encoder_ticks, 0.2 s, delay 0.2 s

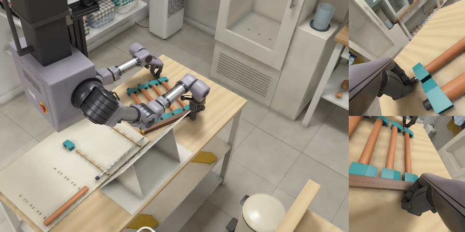R joints 37 -10 59 4 -84 -45, 592 -156 820, -22 -26 -94, 61 72 -34, 0, tips 14 40 124, 21 50 125, 5 48 124, -12 41 60, -27 39 55. L joints 31 -5 64 1 -58 -9, 655 208 817, 0 1 -100, -98 18 0, 0, tips 15 -41 124, 21 -51 126, 5 -49 125, -12 -41 60, -27 -39 55. Torso joints 478. Base. Camera -417 -1035 2231, 49 49 -73, 75 -66 5
2466,1931,2722,2090,1092,1541,0,14,40,124,21,50,125,5,48,124,-12,41,60,-27,39,55,2399,1990,2777,2058,1384,1942,0,15,-41,124,21,-51,126,5,-49,125,-12,-41,60,-27,-39,55,478,0,0,2048

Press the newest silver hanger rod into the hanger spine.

2466,1929,2719,2087,1094,1541,0,16,44,123,21,49,124,5,48,124,-12,41,60,-27,39,55,2398,1988,2779,2056,1383,1943,0,16,-44,123,21,-49,125,5,-48,124,-11,-41,60,-27,-39,55,478,0,0,2048
